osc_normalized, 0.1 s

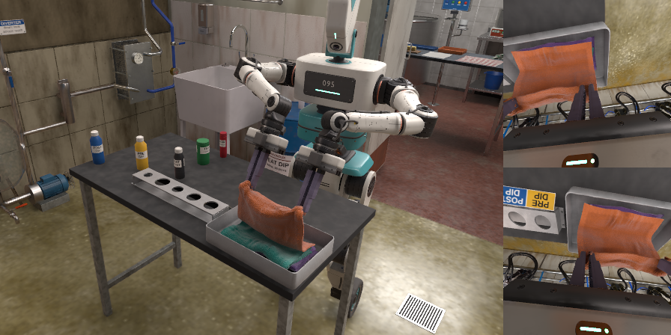R 667 -20 182, 49 -7 -87, 13 99 0, 8. L 686 169 176, 49 -7 -87, 13 99 0, 8. Base. Camera 1604 547 791, -77 -46 -45, -53 85 3

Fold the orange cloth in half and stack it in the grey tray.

[0.067, -0.011, -0.064, 0.000, 0.000, 0.000, 0.89, 0.071, -0.010, -0.065, 0.000, 0.000, 0.000, 1.00, 0.000, 0.000, 0.000]
